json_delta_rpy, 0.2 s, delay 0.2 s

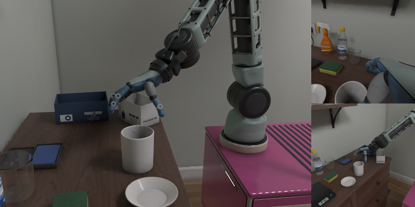R 723 337 137, 13 56 -82, 99 -6 12, 81, tips 13 -20 98, 18 99 98, 3 100 100, -11 100 96, -24 97 79. Camera 764 1033 415, -12 -93 -34, -99 12 1

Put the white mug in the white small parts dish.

{"arm": {"position": {"x": -0.1, "y": 8.3, "z": -19.0}}}
